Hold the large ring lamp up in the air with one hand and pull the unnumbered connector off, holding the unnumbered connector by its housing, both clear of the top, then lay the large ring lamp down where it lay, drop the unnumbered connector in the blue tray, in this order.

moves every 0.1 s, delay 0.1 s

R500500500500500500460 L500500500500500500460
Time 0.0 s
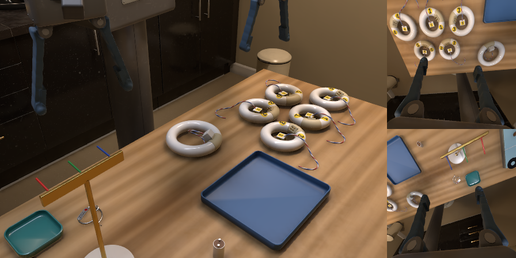C533 R460567376500600500416500445124e499525446 L550584478500600500416500446124e573512558

R503500503501501501460 L495506498500502500460
R508501507503502502460 L488514495500505500460
R514502511505504503500 L478526490500509500500
R518503514507506504460 L470535487500513500460
R519503516508507505460 L464541485500517500460
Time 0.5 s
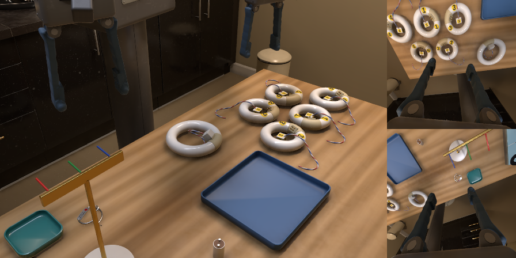C533 R463568379497600504414499449073e501525448 L544590475500600500412500453084e573516553

R519502516509508505462 L462543484500520500500
R518502516510508505500 L460543483499521500500
R518502515511508504500 L460540482499522500500
R518502515511508504500 L458537482499522500500
R518502515511508504500 L457532481500523500500
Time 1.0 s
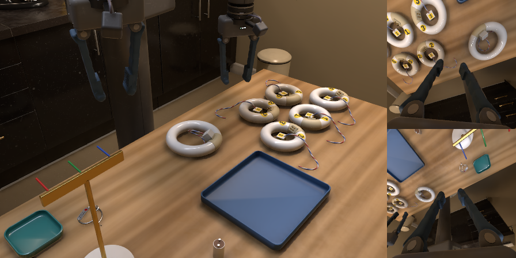C533 R471569386491598519409499459035e501524451 L528608468500600500402500482045e569529539

R517502515510508504500 L455528481500523500500e480529466
R518502515510508503500 L453524480499523500500
R518502515511508503500e497481500 L450519479499522500500
R519502516511508503500e495476499 L447515477499522500500
R519502516510507502500e494475499 L445512476500521500500
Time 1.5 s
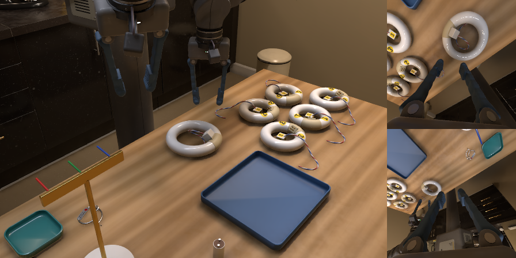C533 R479570392489593535405500470035e500518451 L508618459500600500401500514045e558540524

R519502515509506502500e495478500 L446511477499520500500
R517501514507505501500e495482500 L453512480499516500500
R514501511506504501500e496486500 L463514484499512500500
R510501508504503501500e497491500 L476513490500508501500
Re498495499
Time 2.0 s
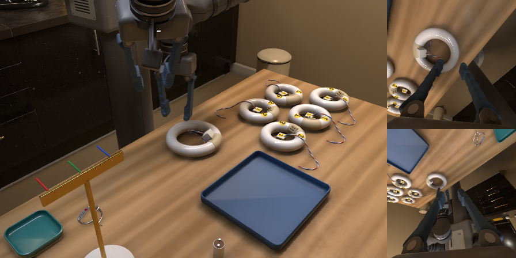C533 R485571398489589545403500477035e499511451 L489623451500600501407500536045e545546512

L496503498
L499501499499500500500
L500500500
hold
hold
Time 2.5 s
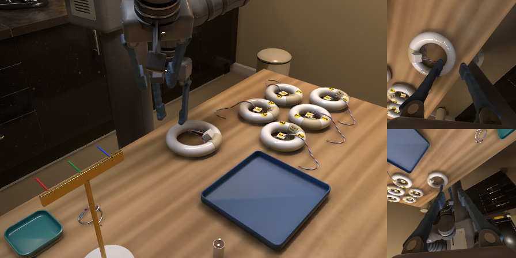C533 R486571398489588546403500478035e499510451 L488624451500600500407500538045e544547512

hold
L500502500
L501510499
L501520499
L501528499500501500500
L501530499
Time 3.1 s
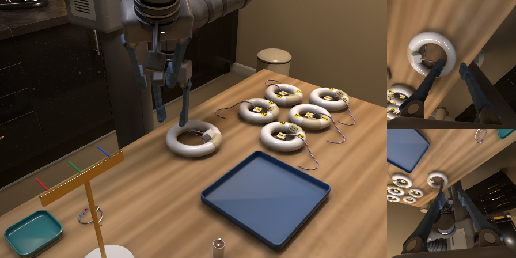C533 R486571398489588546403500478035e499510451 L489628450500600500407500538045e544550512

L500527500
L500522500
L500513500
hold
hold
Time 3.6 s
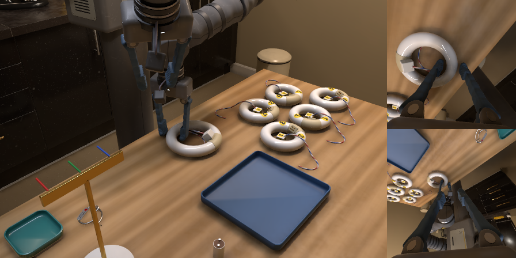C533 R486571398489588546403500478035e499510451 L489637450500600500408500538045e542556512

L501500500500500500460
L500500500500500500460
L500500500500500500460
L500500500500500500464
hold
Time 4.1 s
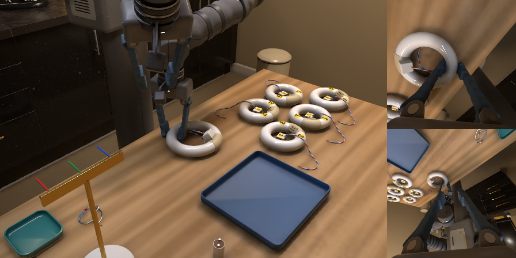C533 R486571398489588546403500478035e499510451 L489637450500600500408500538029e542556512

hold
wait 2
Re498495500
Re495485499
Re490474499
R500499500e486468497
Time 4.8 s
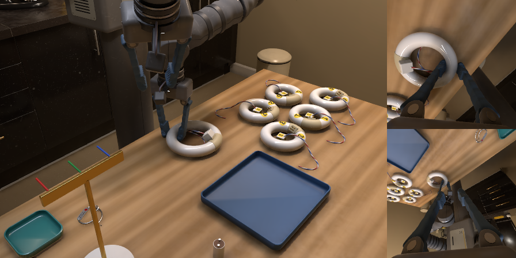C533 R486571398489588546403500478035e497506451 L489637450500600500408500538029e542556512

Re483465496
Re481464495
Re478464493
R501500501e478468494 L500497500
R501503504e486479498 L500489500
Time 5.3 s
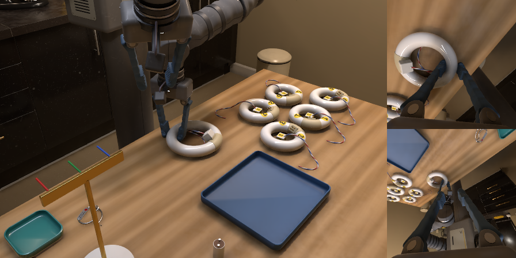C533 R486571398489588546403500478035e489492449 L489637450500600500408500538029e542556512

R502505507 L500479500
R502508510 L500469499500503499500
R502509511 L500465499500506498500
R501511512 L500467499499513497500
R501512513 L499472498498518497500
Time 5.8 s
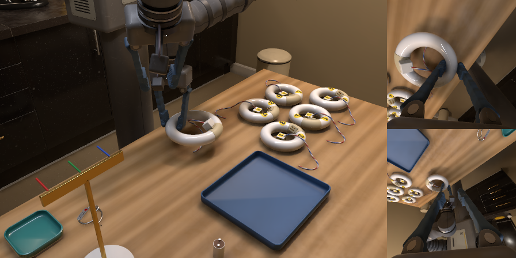C533 R486574402489588546403500478035e489490451 L489626450501600499410502544029e544548511

R502513514 L499478498498521496500
R503513515 L499481496497522496500
R503513516 L498483496497522496500e499497499
R502513516 L497483494496522496500
R502512515 L497484494496522496500
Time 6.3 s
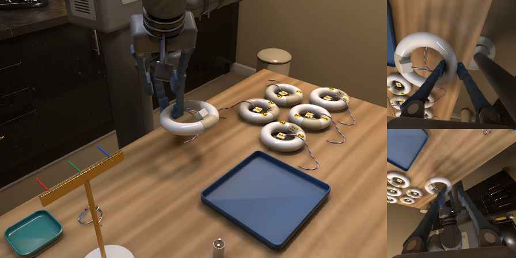C533 R487579408489588546403500478035e493493457 L488618449506600494429508570029e544545511

R502512513 L496485492496522496500
R502511512 L496486491496522497500
R502510511e503502507 L494487490496522497500
R501508510e502501506 L492488489496522498500
R501507509500501499500e502500505 L491488487495522498500
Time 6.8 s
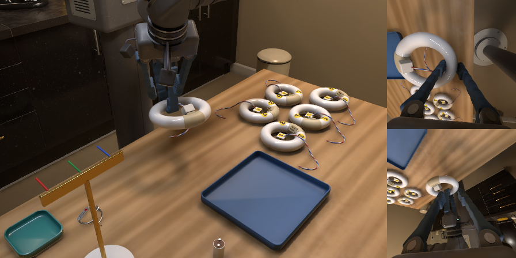C533 R488584413489588546403500478035e496494460 L486612445507599486455515588029e543544510

R501506508e501499504 L490488484495522498500
R501505506e500498502 L491489484495520498500
R501503504500500500500e499497501 L493493489
L497496495498506500500
hold
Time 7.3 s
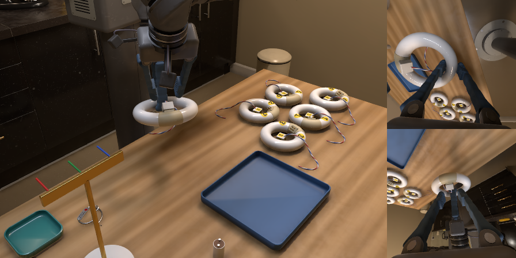C533 R488586416490588546402500478035e496494462 L483608440505598480478521595029e541546509

hold
L500500500
hold
R499506502500499500500e500500499
R499514506500498501500e499499499
R498521510e498498498
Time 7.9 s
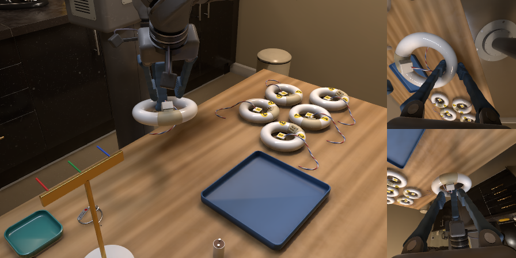C533 R488588416490588546403500477035e496494462 L483608440504598480478521595029e541547510

R498523512e498497498
R498522511e499499499
R498518510
R499512507
hold
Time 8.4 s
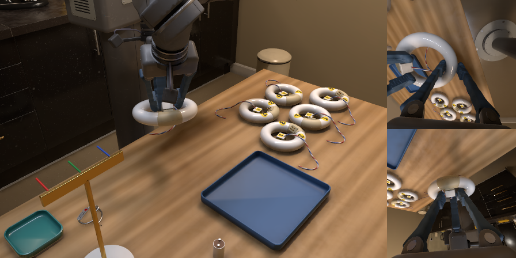C533 R487596421489588546403500477035e496494461 L483608440504598480478521595029e541547510

hold
R500501500500500500465
hold
hold
hold
hold
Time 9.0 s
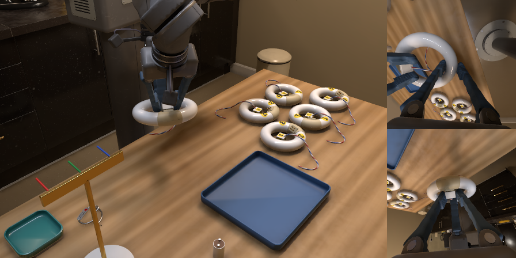C533 R487597421489588546403500477023e496494461 L483608440504598480478521595029e541547510

hold
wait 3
Re494492495
Re489486491
R500500501500501501500e488484491
R499500506499505503500e494490499
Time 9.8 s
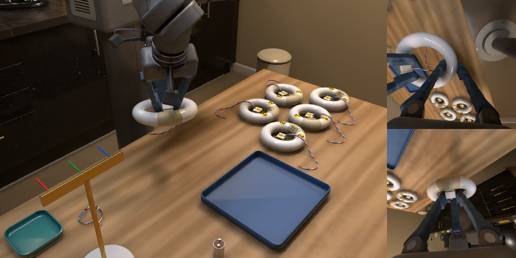C533 R487597421488588546403499477022e493491459 L483608440504598480478521595029e541547510

R499500510499506504500e500496507
R498499511500502501500
R497500511502494497500
R496501509503487492500
R496502509504487492500
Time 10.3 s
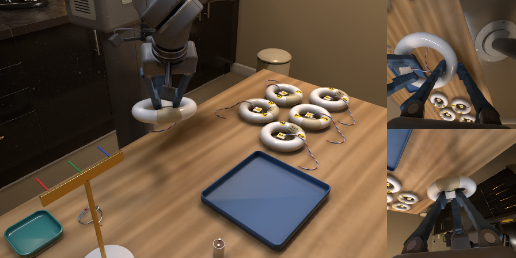C533 R487596423488589544403499477022e492488461 L482608441504598479477521595028e542547510

R498502509502496498500
R500503509501507505500 L502498495500501499500
R501503510500515510500e509509509
R501504510500515509500e505506506 L502497495
R499504510502505503500e499498500
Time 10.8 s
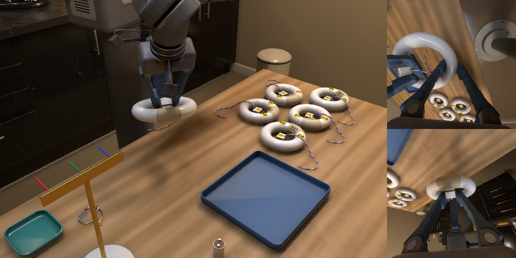C533 R487595424488589544402498479022e493488463 L482609441504598480478520595028e542547510

R497503507502495497500e495494496
R498500502502492495500
R499499500501495497500
hold
hold
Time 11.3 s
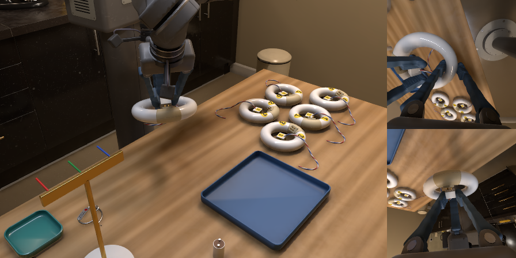C533 R486596426489588546403500476022e491487461 L483608440505598480478521595028e541546509

hold
R499495503 L500511501500498500500
R499489504 L501521503501496500500
R500481501 L503526505503491501500
R502476494 L504522507504485502500
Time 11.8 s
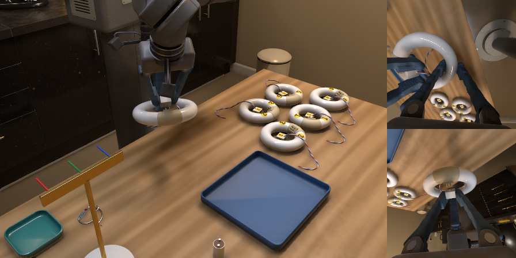C533 R486594427489588546403500476022e491485463 L483612440505598481476520595028e541549510

R505474482e489489492 L505517508505480502500
R509476472e488492482 L505513510505479502500
R519484465501501498500e493503475 L505511510505478502500
R530495464501502496500e502517475 L505510510505479503500
R540507468501504494500e511530478 L505509510506478504500
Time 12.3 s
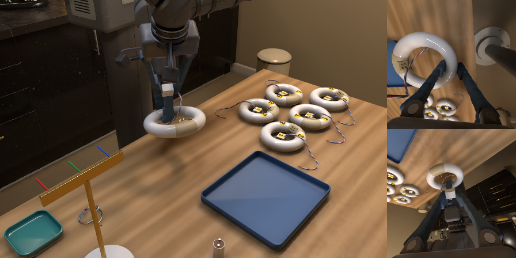C533 R490585418490588546403501477022e488484456 L485619444507599489450513585028e541549509

R545516473501505492500e514535481 L505509510506479504500
R548522477501506490500e513536482 L505509510505478504500
R549524479501506488500e513538484 L505510509504479504500
R550525480501506488500e511538484 L504511508504478505500
R550526481501506488500e511542487 L503512507504478505500
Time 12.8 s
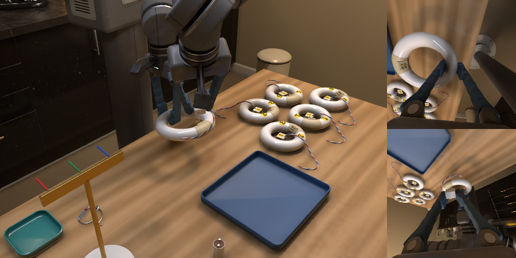C533 R509592407503587549402512483022e493500448 L487623448503600498425503566028e542549510

R550526481501507488500 L502514507504478505500
R549526481500507488500e506542486 L502516506503479505500
R547524481500506489500e504541486 L502522505502483504500
R545523483500505490500e502540487 L502526503501488503500
R540520485500505492500e500537488 L501527502
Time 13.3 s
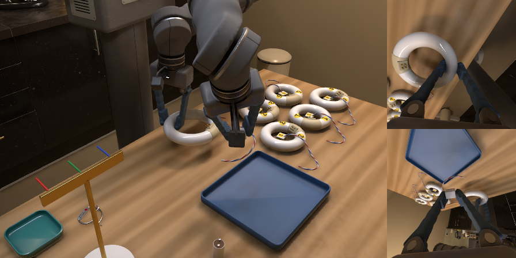C533 R529602399519585549404527491022e495518441 L488630450495600502409495541028e544553513

R533518487500504493500e499534490 L500523501500497501517
R523512492 L500514500
L500507500500500500500
hold
hold
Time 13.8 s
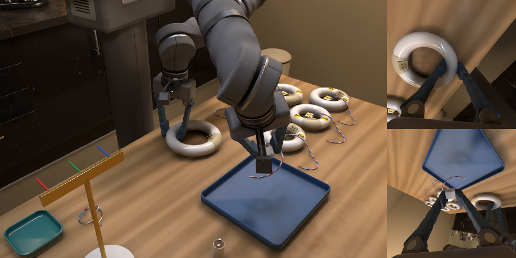C533 R540608395527583549406534495022e495527438 L488637451494600503408493537039e543558514

L501500500
hold
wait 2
R500507500 L500489499496500502500
R500516499 L499477499492499503500e517497513
R500525499 L500469498486499506500e526498522
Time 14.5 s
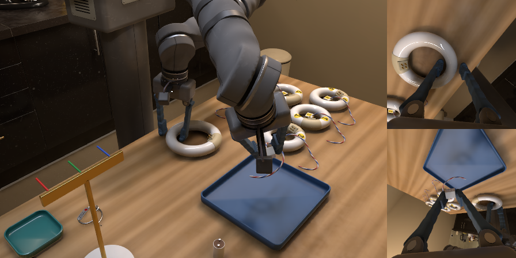C533 R540609395527583548406534495022e495528438 L488636451493600501408494538045e545557515

R500530499 L500469499483499507500
R500532500500501499500 L501471501480499508500
R501533500 L503472506480499509500
R500532500 L506474515481499508500
R500529500 L511475524484499507500
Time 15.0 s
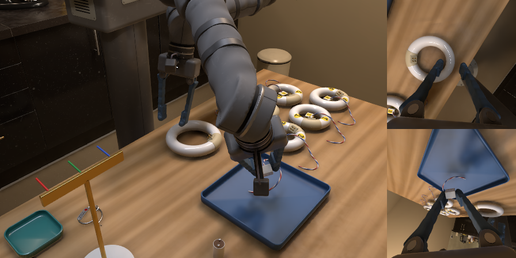C533 R540622395528583549406534496022e494538435 L489623451483595475408494538045e559559530

R500524500e498521499 L513477530489499505500
R500519500499500500519e498518500 L514480532
R500512499e499513501 L510487523
L506493513
hold
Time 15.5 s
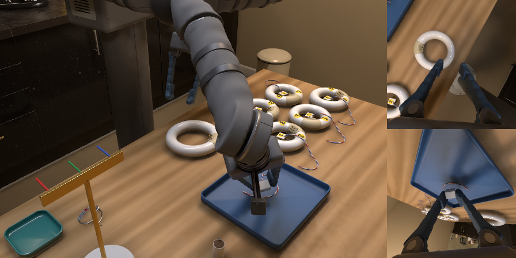C533 R540630395528583548406534495022e493544435 L494615462479590463408494538045e568559545

hold
hold
hold
hold
hold
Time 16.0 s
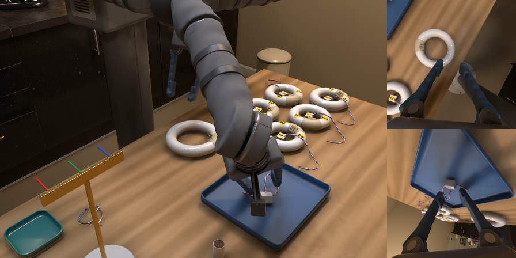C533 R540630395528583548406534495041e493544435 L494614463479591463408494538045e568559545

hold
hold
R500489500
R500476500
R499461501
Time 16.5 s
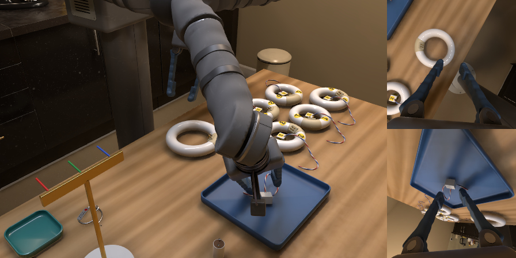C533 R540629395528583548406534495041e494542436 L494614463479591463408494538045e568559545

R497452502
R492448504
R487447506
R483452508e504459513
R482460508
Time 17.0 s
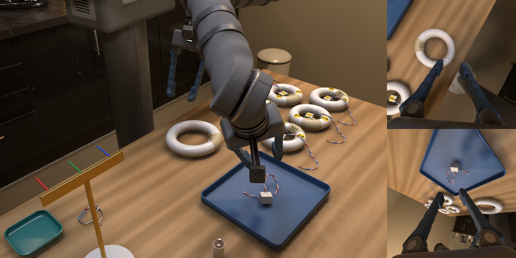C533 R537609396529583547406535496041e498527442 L494614463479591463408493538045e568559545

R487475506
R493488503
hold
hold
hold
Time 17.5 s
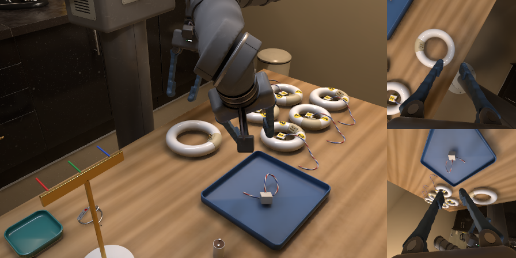C533 R533600398528583548406534495041e498521444 L494614463479591463408494538045e568559545

hold
hold
hold
hold
hold
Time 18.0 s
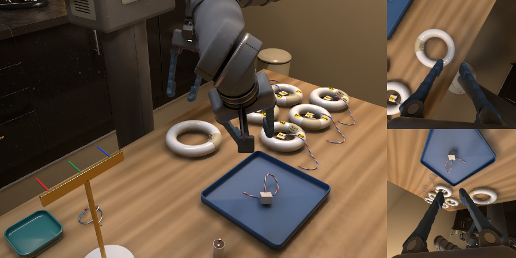C533 R533600398528583548406534495041e498521444 L494614463479591463408494538045e568559545

hold
hold
hold
hold
hold
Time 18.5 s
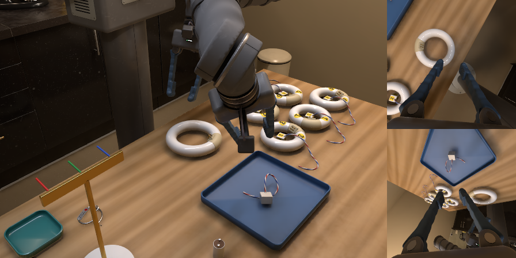C533 R533600398528583548406534495041e498521444 L494614463479591463408494538045e568559545

done
